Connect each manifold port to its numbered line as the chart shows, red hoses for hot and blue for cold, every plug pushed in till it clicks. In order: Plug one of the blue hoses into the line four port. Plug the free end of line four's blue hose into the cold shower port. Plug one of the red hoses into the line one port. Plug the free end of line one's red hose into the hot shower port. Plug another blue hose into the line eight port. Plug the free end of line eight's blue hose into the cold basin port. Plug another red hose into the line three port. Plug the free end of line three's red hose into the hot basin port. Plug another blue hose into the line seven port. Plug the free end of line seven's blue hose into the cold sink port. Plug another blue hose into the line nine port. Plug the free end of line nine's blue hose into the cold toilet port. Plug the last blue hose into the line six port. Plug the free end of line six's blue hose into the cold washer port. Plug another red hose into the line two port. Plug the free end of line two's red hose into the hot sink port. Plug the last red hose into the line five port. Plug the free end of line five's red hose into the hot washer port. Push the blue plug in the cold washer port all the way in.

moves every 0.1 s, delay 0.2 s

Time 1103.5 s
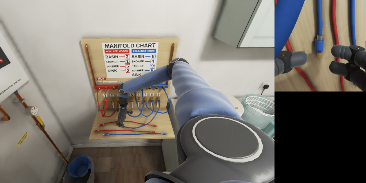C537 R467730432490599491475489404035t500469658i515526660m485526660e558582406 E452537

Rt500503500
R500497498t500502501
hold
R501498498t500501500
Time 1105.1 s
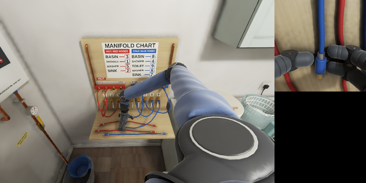C537 R469744430492600495475493403020t500478657i515520659m485521660e557588405 E452537

Rm500495500
Rt500504501i500497501m500495500
Rt500498501i500496501m500501500
Rm500501500
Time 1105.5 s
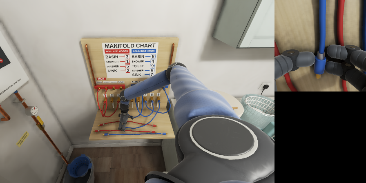C537 R469743430492600495475493403016t500481658i515519659m485518660e556588405 E452537

Rt500501500i500499500m500497499
Rt500507497i500495498m500492497
Rt500512493i500491495m500488494
Rt500513493i500489495m500488494
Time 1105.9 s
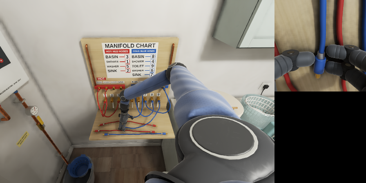C537 R469743430492599494475493403015t500480658i515519660m485518660e556588405 E452537

hold
hold
Rt500511494i500490496
Rm500488494
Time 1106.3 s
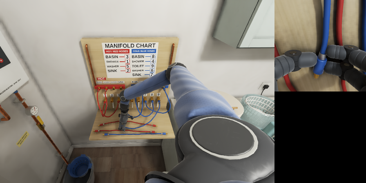C537 R469744430492599494475492403010t500484657i515517658m485516660e556588405 E452537

Ri500489496
hold
R501499500
R501496500
R501490500
R501482500
R503478492501502500500
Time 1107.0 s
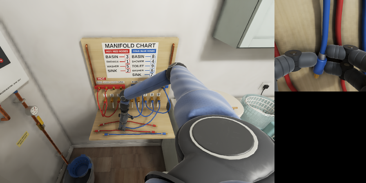C537 R469743430492599495475493403010t500484657i515516659m485516660e557588405 E452537

R507479479502505499500e515490499
R513479469503508498500e519489498
R517476462503510498500e525490496
R521472461502512498500e528489495
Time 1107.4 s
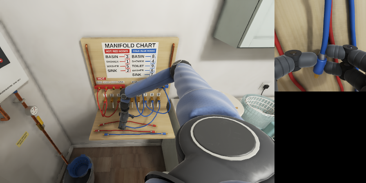C537 R471736426492600497471495404010t500484657i515516659m485516660e563584404 E452537

R523469465502513498500e529488494
R526466471501514498500e529486493
R529464477500514498500
R531462485500514498500
